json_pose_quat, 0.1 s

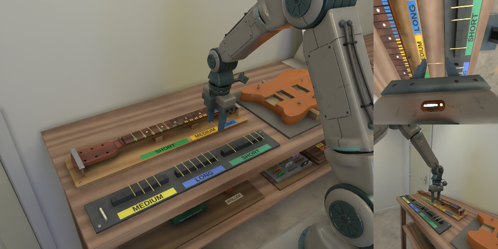R 563 -56 75, 0 0 -100, -100 0 0, 46. Base. Camera -46 468 650, 67 -45 -59, -54 -84 3
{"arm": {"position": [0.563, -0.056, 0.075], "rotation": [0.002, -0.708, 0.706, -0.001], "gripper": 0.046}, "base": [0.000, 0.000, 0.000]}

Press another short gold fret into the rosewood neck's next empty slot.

{"arm": {"position": [0.602, -0.021, 0.080], "rotation": [0.004, -0.708, 0.706, -0.002], "gripper": 0.036}}
